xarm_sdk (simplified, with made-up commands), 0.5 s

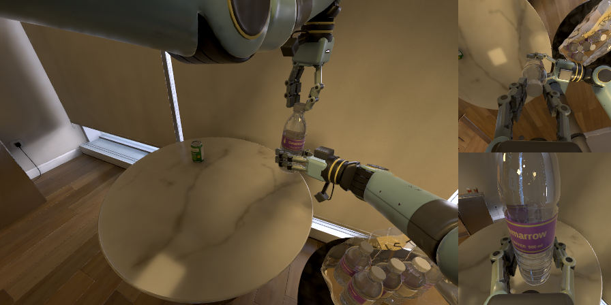R 655 84 1038, 47 86 -18, 88 -48 -1, 52. L 645 67 1194, 0 -1 -100, -42 -91 1, 30. Head 25 33. Camera 152 38 1351, 76 35 -55, 42 -91 0
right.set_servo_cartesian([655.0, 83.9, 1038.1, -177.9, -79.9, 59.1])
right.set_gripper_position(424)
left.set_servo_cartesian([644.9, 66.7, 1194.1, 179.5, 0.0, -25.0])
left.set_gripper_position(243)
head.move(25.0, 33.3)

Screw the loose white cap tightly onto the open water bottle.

right.set_servo_cartesian([654.8, 83.6, 1039.3, -179.0, -80.0, 60.3])
right.set_gripper_position(377)
left.set_servo_cartesian([643.8, 66.9, 1193.6, 179.7, 0.1, -88.7])
left.set_gripper_position(160)
head.move(25.1, 33.4)
